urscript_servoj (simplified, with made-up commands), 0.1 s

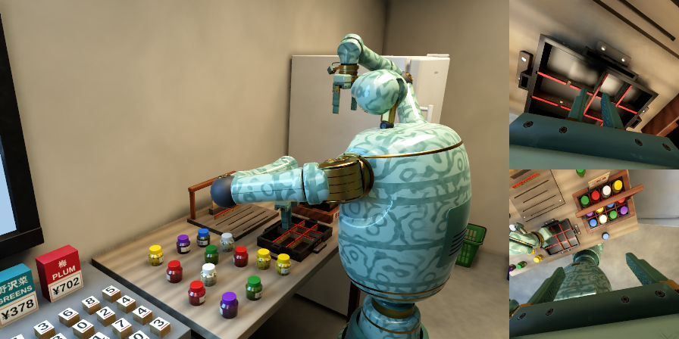R joints 147 40 -85 105 -100 145 -161, 332 -169 451, 0 0 -100, 0 -100 0, 110. L joints 85 31 -89 121 111 -106 -35, 379 78 59, -3 -6 -100, 37 -93 4, 26. Torso joints 282. Base. Camera -373 994 642, 67 -67 -31, -70 -71 1
right: servoj([2.5733, 0.6902, -1.4795, 1.8300, -1.7518, 2.5366, -2.8158])
right: rq_move(0)
left: servoj([1.4864, 0.5437, -1.5523, 2.1078, 1.9404, -1.8469, -0.6188])
left: rq_move(194)
set_torso([0.282])
set_base([0.000, 0.000, 0.0000])

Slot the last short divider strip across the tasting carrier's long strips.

left: servoj([1.4714, 0.5896, -1.5065, 2.0064, 1.9528, -1.7986, -0.6558])
set_base([0.000, 0.000, -0.0003])
